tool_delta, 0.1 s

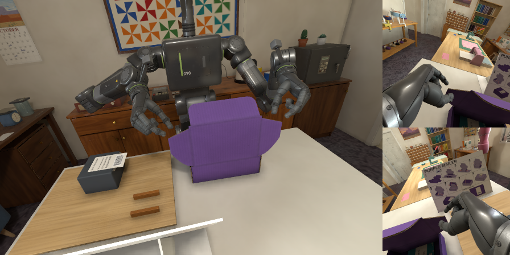R -100 244 437, 71 64 -30, -39 -1 -92, 13, tips 15 27 124, 15 66 126, 6 44 74, -10 40 66, -22 39 59. L 245 244 477, -61 64 -47, -60 1 80, 12, tips 15 -27 125, 15 -67 125, 6 -43 74, -10 -40 66, -21 -39 60. Base. Camera 458, -5 49 87, 99 10 0

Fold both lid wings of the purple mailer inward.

R500501521500500500499t500500500i500500500m500500500r500500500l500500500 L500500521500500500501t500500500i500500500m500500499r500500499l501500499 B500500500
